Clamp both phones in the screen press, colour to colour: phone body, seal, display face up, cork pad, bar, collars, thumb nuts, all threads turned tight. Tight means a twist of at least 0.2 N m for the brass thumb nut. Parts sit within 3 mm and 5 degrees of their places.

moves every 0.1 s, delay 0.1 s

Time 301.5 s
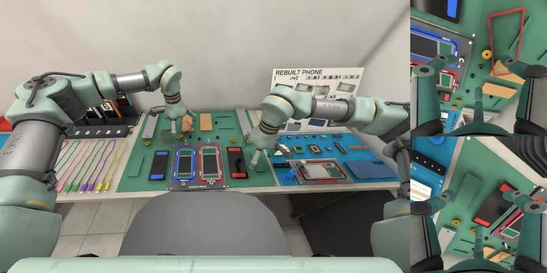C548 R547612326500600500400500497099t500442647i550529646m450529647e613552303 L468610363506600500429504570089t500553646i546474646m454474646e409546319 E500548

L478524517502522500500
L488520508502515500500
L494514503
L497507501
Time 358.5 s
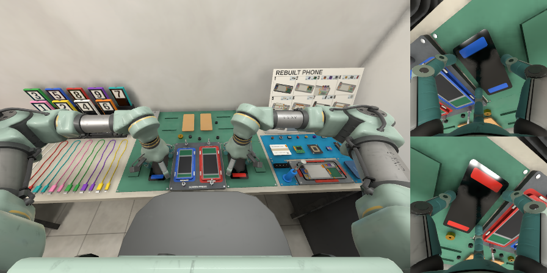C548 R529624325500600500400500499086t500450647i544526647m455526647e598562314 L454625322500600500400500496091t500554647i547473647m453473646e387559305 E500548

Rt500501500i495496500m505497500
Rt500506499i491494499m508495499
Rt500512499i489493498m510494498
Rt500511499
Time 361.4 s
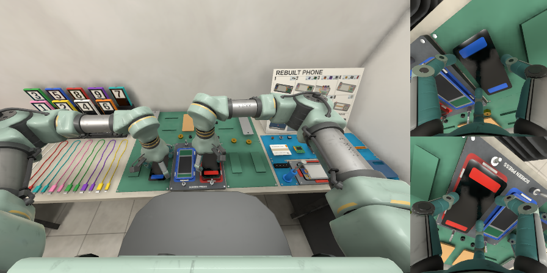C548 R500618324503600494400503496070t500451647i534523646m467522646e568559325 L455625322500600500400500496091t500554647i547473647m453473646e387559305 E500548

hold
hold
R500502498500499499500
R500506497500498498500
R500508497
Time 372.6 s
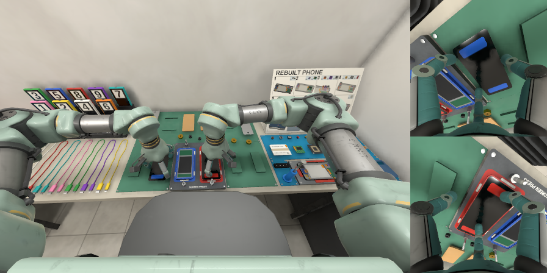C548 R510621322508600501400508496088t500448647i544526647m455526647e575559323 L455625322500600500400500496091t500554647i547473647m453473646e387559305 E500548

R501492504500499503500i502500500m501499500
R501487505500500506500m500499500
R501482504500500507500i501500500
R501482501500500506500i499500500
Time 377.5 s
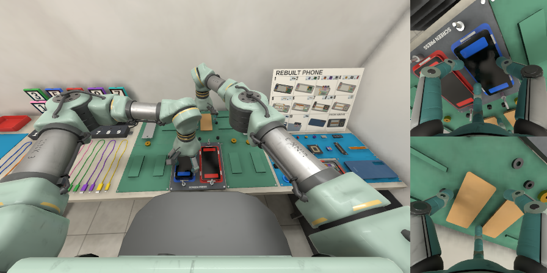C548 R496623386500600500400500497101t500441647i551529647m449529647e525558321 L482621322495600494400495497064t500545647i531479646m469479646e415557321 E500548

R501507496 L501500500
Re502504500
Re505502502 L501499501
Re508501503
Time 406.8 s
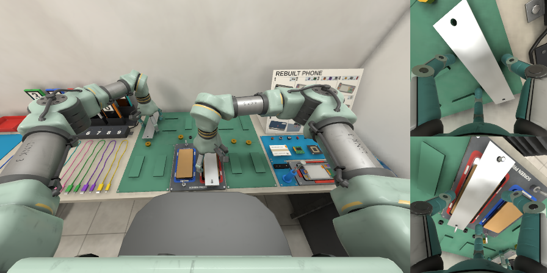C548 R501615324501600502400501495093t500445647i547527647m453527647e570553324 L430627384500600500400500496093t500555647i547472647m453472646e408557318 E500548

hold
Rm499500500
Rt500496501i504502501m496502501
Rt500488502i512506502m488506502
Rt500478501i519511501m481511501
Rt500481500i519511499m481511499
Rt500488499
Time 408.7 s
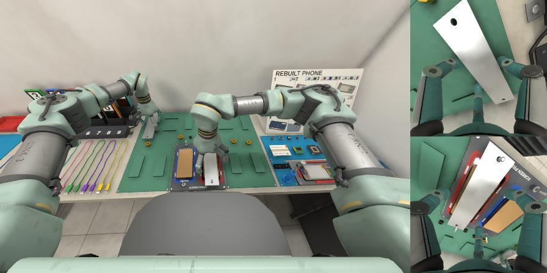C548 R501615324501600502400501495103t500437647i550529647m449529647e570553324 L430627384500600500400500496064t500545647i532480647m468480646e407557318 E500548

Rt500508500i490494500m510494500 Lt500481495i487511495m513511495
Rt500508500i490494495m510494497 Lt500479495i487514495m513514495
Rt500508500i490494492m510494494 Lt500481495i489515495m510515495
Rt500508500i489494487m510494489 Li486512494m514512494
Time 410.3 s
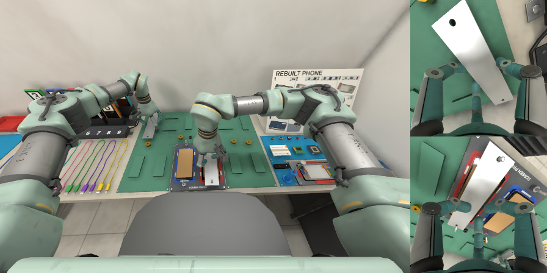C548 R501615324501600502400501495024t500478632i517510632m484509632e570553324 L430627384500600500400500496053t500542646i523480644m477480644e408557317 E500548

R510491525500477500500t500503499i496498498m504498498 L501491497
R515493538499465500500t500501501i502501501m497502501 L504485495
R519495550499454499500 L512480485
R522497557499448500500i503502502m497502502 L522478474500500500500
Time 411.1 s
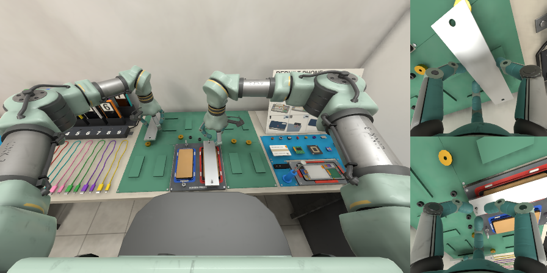C548 R512612351500600500437500422023t500480632i517510633m483510633e575543321 L442618372500600500400500496053t500543647i523480644m477480644e401550313 E500548

R512520531501464500500 L546485444
R508522518501475500500 L546486444
R504518507 L546486444
R502512501 L547486444
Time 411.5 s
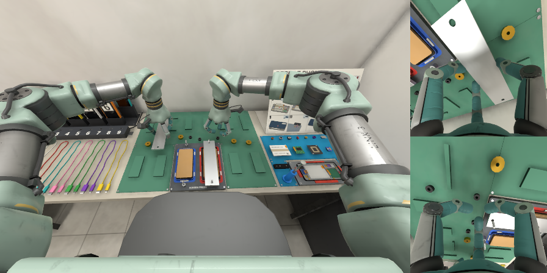C548 R516618362500600500472500404023t500480632i517510633m483510633e573546322 L456613354500600501400500496053t500543647i523480644m477480644e400548312 E500548

R500506499 L547486445
R500503499 L547486445
L546488446
L544491448
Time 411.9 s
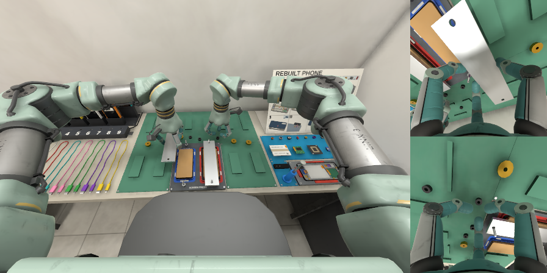C548 R515622363500600500476500403023t500480632i517510633m483510633e572548324 L469610338500600501400500495053t500543647i523480644m477480644e404549316 E500548

L536496456
L528502466
L517506479499501499500
L508508489
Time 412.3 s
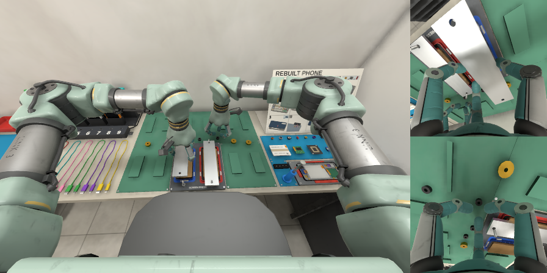C548 R514622363500600500475500403023t500480632i517510633m483510633e571548324 L481610325500600500400500496053t500543647i523480644m477480644e412551319 E500548

L502506496
L500504498500500500500
hold
hold
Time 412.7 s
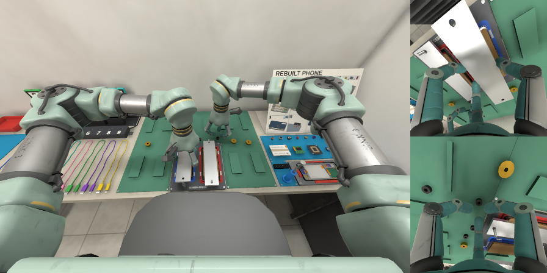C548 R514622363500600500475500403023t500480632i517510633m483510633e571548324 L482612323500600500400500496053t500543647i523480644m477480644e412552320 E500548

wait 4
L500498500
hold
hold
hold
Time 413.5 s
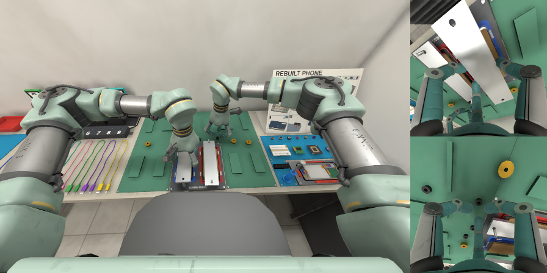C548 R514622363500600500475500403023t500480632i517510633m483510633e571548324 L482612323500600500400500496053t500543647i523480644m477480644e412552320 E500548

hold
R500505498500499500500 L498500499501500502500
R500512498 L496501499502500503500
R500520498499499501500 L496502499
R500522499 L498501499501500502500
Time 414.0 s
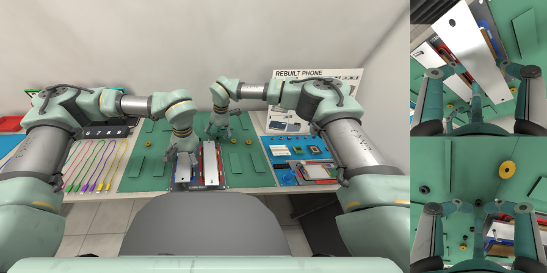C548 R514625363500600500476500403023t500480632i517510633m483510633e571550324 L481613323498600501400498496053t500543647i523480644m477480644e412552320 E500548

R500519499
R500514498 L500499499500500501500
R501507498
R501503498
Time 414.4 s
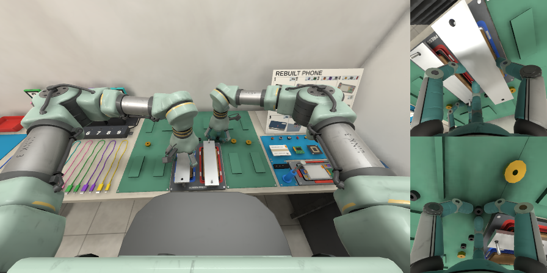C548 R514631363499600499476499403023t500480632i517510633m483510633e571554324 L481614323497600501400497496053t500543647i523480644m477480644e413552320 E500548

hold
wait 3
L501499498
L501501498
L501504498
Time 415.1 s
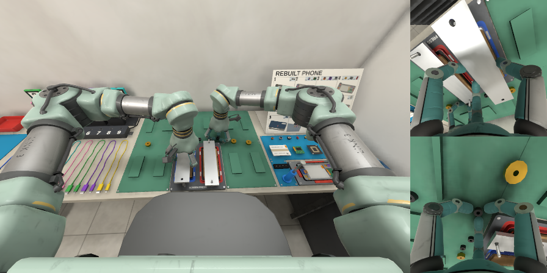C548 R515631363499600499476499403023t500480632i517510633m483510633e571554324 L481614323497600501400497496053t500543647i523480644m477480644e413552320 E500548

L501507498
L500509499
L500510499
L500510499
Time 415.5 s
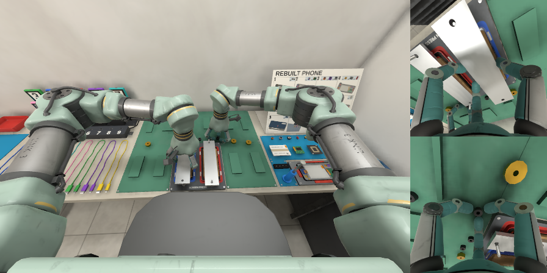C548 R515631363499600499476499403023t500480632i517510632m483510633e571554324 L481617323497600501400497496053t500543647i523480644m477480644e413554320 E500548

L500510499
L500509499e500505500
L500508499e500504500
Ri500499501 Le500502500
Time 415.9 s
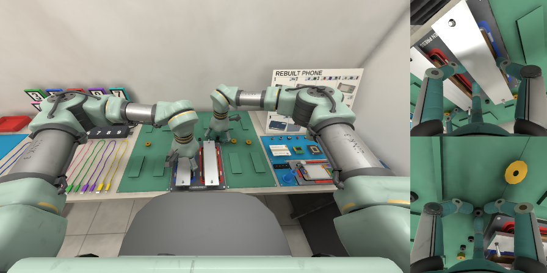C548 R515631363499600499476499403023t500480632i517510632m483510633e571554324 L481620323497600501400497496052t500543646i523480644m478480644e413556320 E500548

Rt500501501
hold
hold
Ri501500500
Rt500499500
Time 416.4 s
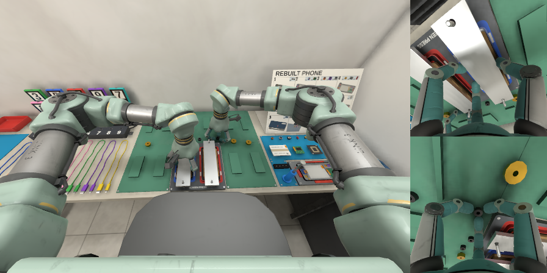C548 R515631363499600499476499403022t500481633i517509633m483510633e571554324 L481621323497600501400497496052t500543647i523480644m478480644e413557320 E500548

L501499499t500490498i496506498m504506498
Lt500501500i500501500m501500500
Ri501501500 Lt500501500i501499500m499499500
Rt500499500 Lt500502500i503499500m497499500
Lt500502500i504498500m496498500
Rt500499500 Lt500507500i513495502m487495502
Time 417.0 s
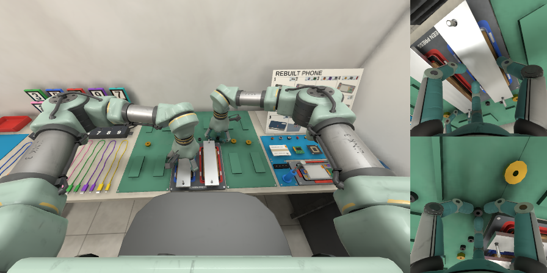C548 R515631363499600499476499403023t500481632i517510632m483510633e571554324 L481621323497600501400497496058t500546647i525479644m476479644e413557320 E500548

Lt500514500i520493502m480493502
Ri499500500 Lt500510500i519494502m481494502
Lt500503500m487497501
hold
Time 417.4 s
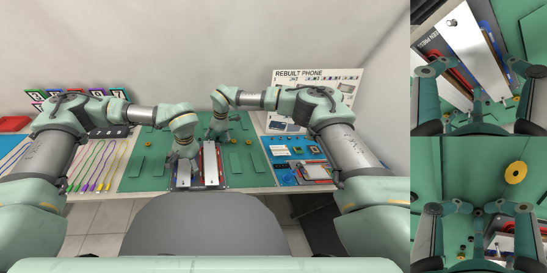C548 R515631363499600499476499403023t500480632i517510632m483510633e571554324 L481621323497600501400497496092t500557647i544472646m456472646e413557320 E500548

Li503500500m497500500
Lm498500500
Rt500500501 L500495499
L500488499
L500482499
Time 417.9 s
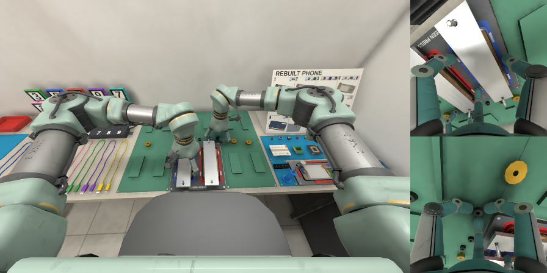C548 R515631363499600499476499403022t500480633i516510632m483510633e571554324 L481621323497600501400497496094t500556647i547472646m453472647e413556320 E500548

L500479499
L500483499
hold
hold
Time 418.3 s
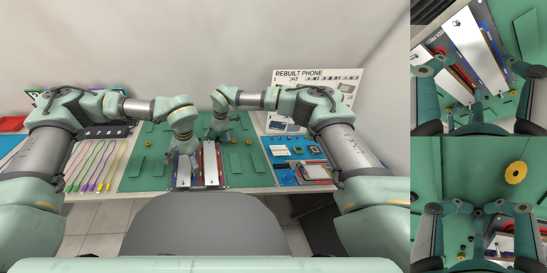C548 R515631363499600500476499403022t500481633i516510632m483510633e571554324 L481615323497600501400497496094t500556647i547472646m453472647e413552320 E500548

L500498499
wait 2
Lt500501500i502499500m498499500
Lt500508502i507496502m493496502
Lt500517502i516491502m485491502
Lt500521500i519489500m481489500
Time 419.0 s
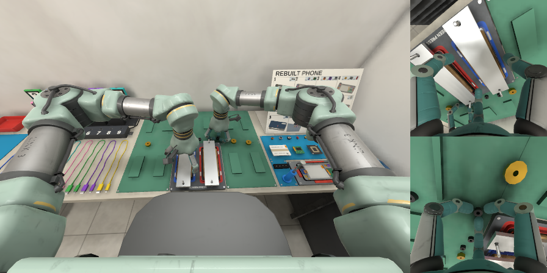C548 R515631363499600500476499403022t500481633i516510632m483510633e571554324 L481615323497600501400497496111t500564649i555468648m445468648e413552320 E500548

Lt500517498i516491498m484491498
Lt500510498
Lt500505499
Li502499500
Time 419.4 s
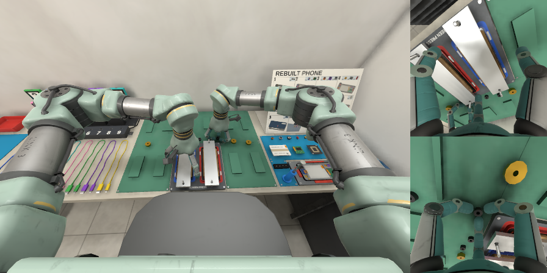C548 R515631363499600500476499403022t500481633i516510632m483510633e571554324 L481615323497600501400497496142t500581647i570459646m430459647e413552320 E500548

hold
hold
Rt500505500i496498500m504497500 Lt500490500i492505500m508505500
Lt500488500i489506500m511506500
Ri496498500m504497500 Lt500489500i490506500m510506500
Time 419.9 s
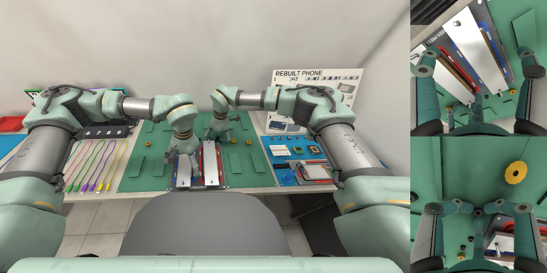C548 R515631363499600500476499403018t500483633i515509632m485509633e571554324 L481615323497600501400497496137t500577647i566461647m434462647e413552320 E500548

Rt500504500i496497500m505498500 Lt500492500i491506500m510506500
Rt500504500i496497500m505498500 Lt500494500i490506500m510506500
Rt500500499i499499499m502499499 Lt500495500i490506500m510506500
R500500499t500502497i496498496m504498496 Lt500495500i490505500m510506500
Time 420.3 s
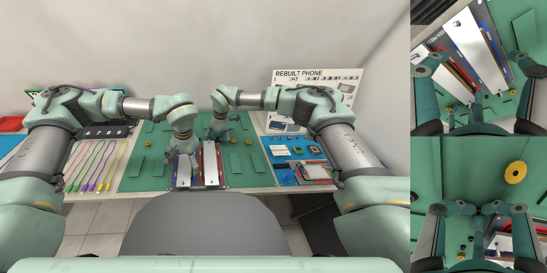C548 R515631363499600499476499403012t500486633i512507633m488507633e571554324 L481615323497600501400497496110t500566647i554469647m447469647e413552320 E500548

Lt500493500i490506500m510506500
Ri496498497 Lt500492500i490506500m510506500
Rt500502499i497498498m503498498 Lt500491499i490506498m510506496
Lt500491499i490506493m510506492
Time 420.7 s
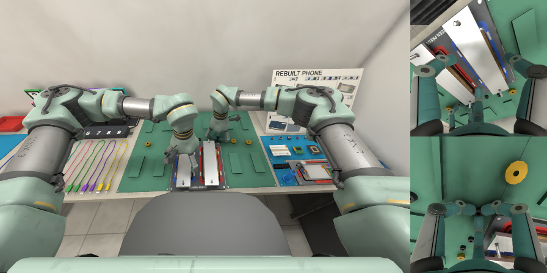C548 R515631363499600499476499403011t500486631i512507631m489507632e571554324 L481615323497600501400497496086t500557647i542476647m459476647e413552320 E500548

Lt500491500i490506490m511506488
Lt500492500i489506488m511506489
Lt500488494i490506492m510506493
Lt500488490i490505495m509505497
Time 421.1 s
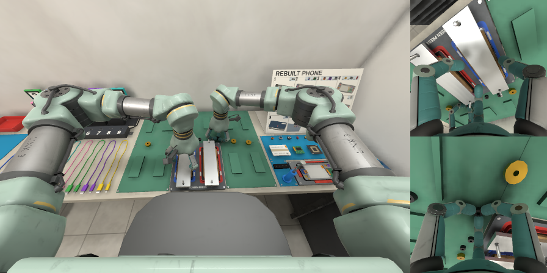C548 R514631363499600499476499403011t500486632i512507631m489507632e571554324 L481615323497600501400497496058t500546646i529484635m473484634e413552320 E500548

Lt500489488i491505498m505503499
Lt500488491i495503499m504503500
Lt500490495i496503500m504502500
Lt500492498i497502500m504502500
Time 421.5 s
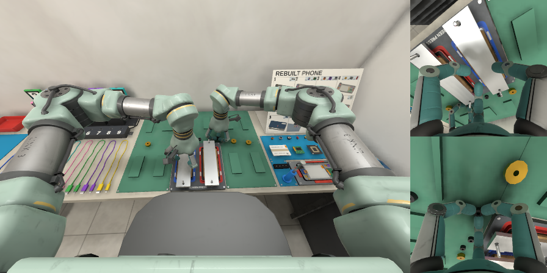C548 R514631363499600499476499403011t500486632i512507631m488507632e571554324 L481615323497600501400497496035t500530634i520489632m480488632e413552320 E500548

Lt500495499
Lt500496500
Rm502497499 Lt500498500
Lt500497499i497501498m503502498
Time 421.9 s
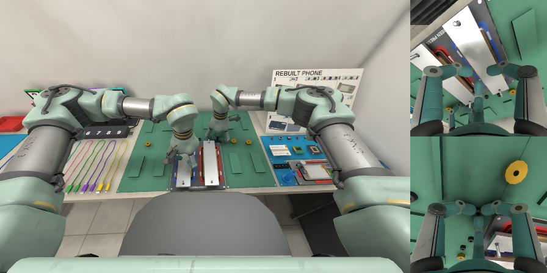C548 R514631363499600499476499403011t500486632i512507631m488507632e571554324 L481615323497600501400497496026t500523632i517490632m483490632e413552320 E500548

Lt500497500i500500501m500500501
Lt500499499i498501499m502501499
Lt500497499i496502498m504502498
R500495499 L500498503499504500500t500499501i501500501m499500501
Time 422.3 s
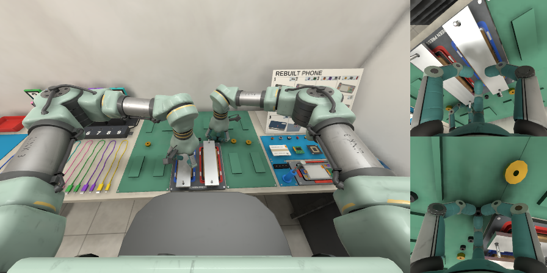C548 R514631363499600499476499403011t500486632i512507631m488506632e571554324 L481615323497600501400497496022t500521632i516491632m484491632e413552320 E500548

R500488499 L499497511499511500500m498499501
R500474499 L498496523499525500500t500500501
R500458497 L496494534499541500500
R500448494 L495493543499554499500
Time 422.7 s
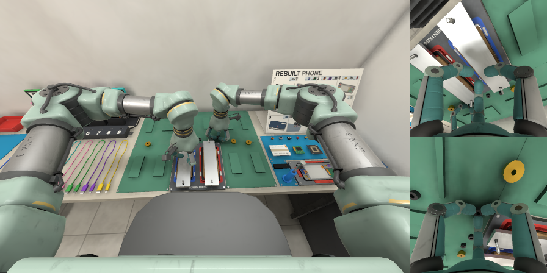C548 R514627363499600499476499403012t500486632i512507631m488506632e571551324 L480615327497600500401497511022t500520633i517491633m484491632e413550320 E500548

R499446490 L495492548498561499500
R498456482 L494493550499564499500
R496471474i498498499m504498497 L495493551499566499500
R495485461 L494495550499565499500
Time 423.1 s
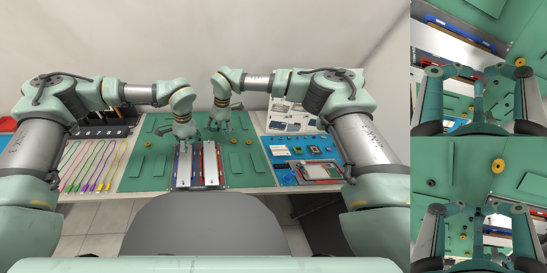C548 R514611360499600500476500403012t500486632i512507631m488506632e574541323 L479613343498600500428499569023t500519632i517491633m483490632e414543320 E500548

R492494449 L495497548500562499500
R491497439 L496500540500551499500
R490498433 L497503529501536499500
R490498430 L498504517501521499500
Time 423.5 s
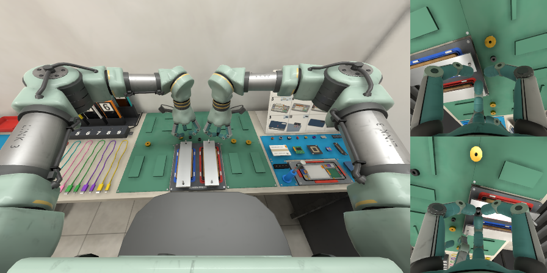C548 R511609344499600500476500403011t500486632i512507632m488506632e578540321 L477612358500600499484501599023t500519632i517491633m483490632e419541321 E500548

R490499429
R489499429
R489499430
R490500435 L500499499
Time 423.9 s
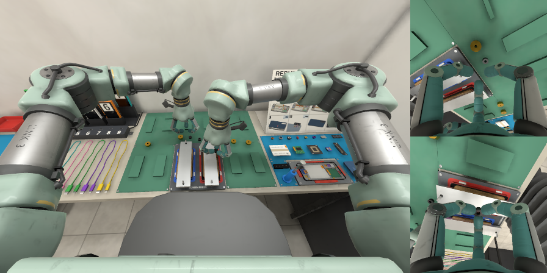C548 R508609322499600500476500403011t500486632i512507632m488506632e577540322 L477614361500600500497500600023t500519632i517491633m483490632e420541321 E500548

R492503444
R494509458
R496516472i497498498m502497499
R498519485
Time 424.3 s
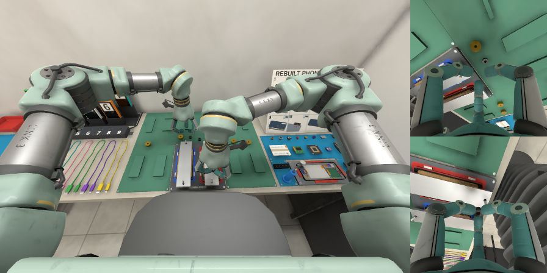C548 R505611305499600500476500403011t500486632i512507632m488506632e572544324 L477614361500600500497500600023t500519632i517491633m483490632e420541322 E500548

R499516493
R500511497
hold
R500503499
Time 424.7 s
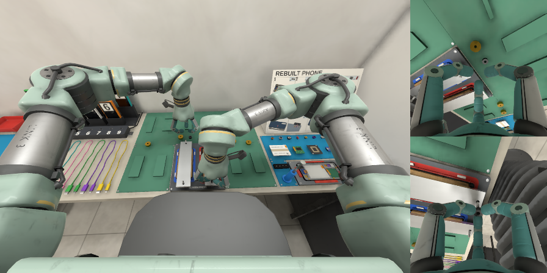C548 R505616303499600499476499403012t500486632i512507632m488506632e571547324 L477614361500600500497500600023t500519632i517491633m483490632e420541322 E500548

hold
hold
hold
Rm504498497
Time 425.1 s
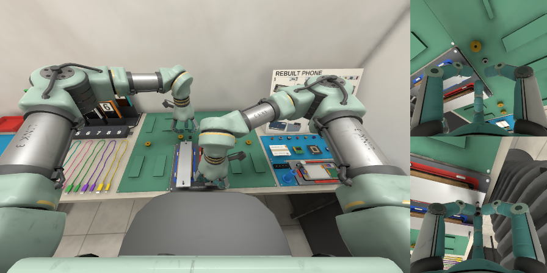C548 R505617303499600499476499403012t500486632i512507632m488506632e571548324 L477614361500600500497500600023t500519632i517491633m483490632e420541322 E500548

hold
hold
R500500499 L508500499
R499501499501500499500 L516502499
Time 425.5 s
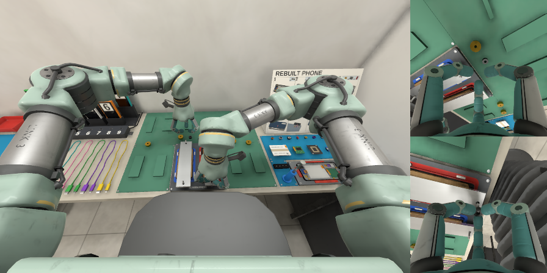C548 R505617303499600499476499403011t500486632i512507632m488506632e571548324 L477614361500600500497500600023t500519632i517491633m483490632e420541322 E500548

R499505499 L531507500
R500507499 L540511500
R500510499m502498498 L538515500500499500500
R501511499 L530516500
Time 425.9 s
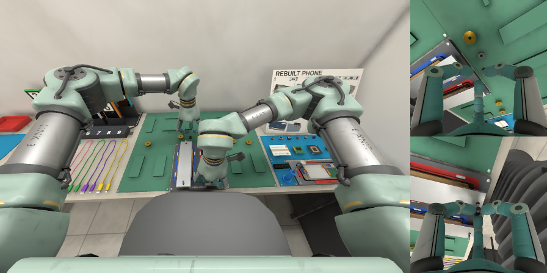C548 R505618303500600500476500403011t500486632i512507632m488506632e570549324 L486616361500600500497500600023t500519632i517491633m483490632e429544324 E500548

R500511499 L517514499
R500511499 L508511499
L502507499
L500503499
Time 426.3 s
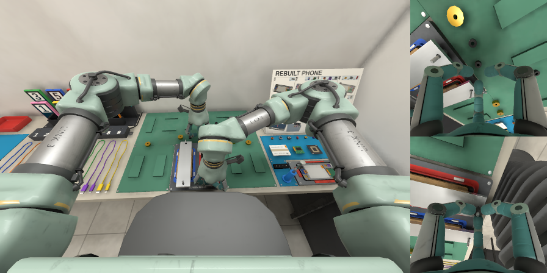C548 R505622303500600500476500403012t500486632i512507632m488506632e569552324 L492621361500600500496500600023t500519632i517491633m483490632e433547325 E500548

hold
hold
R500499499
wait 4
R499499499
hold
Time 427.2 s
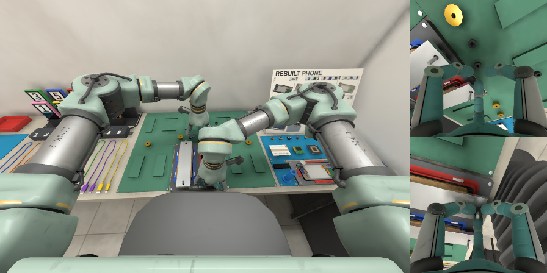C548 R505623303500600500476500403012t500486632i512507632m488506632e569552324 L492622362500600500496500600023t500519632i517491633m483490632e433548325 E500548

hold
hold
Ri498498499m502499500
Rt500501500i499499500m501500500
